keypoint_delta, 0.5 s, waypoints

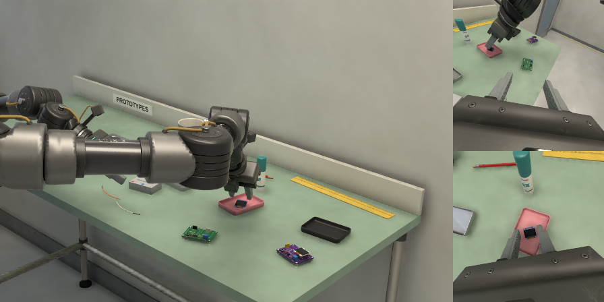R 57 721 1553, 19 81 55, 95 0 -32, 34. L -208 634 1459, 84 46 -28, -32 0 -95, 64. Camera 763, 1 37 93, 100 -3 0

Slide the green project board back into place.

R458464430454509502537509475 L500500500
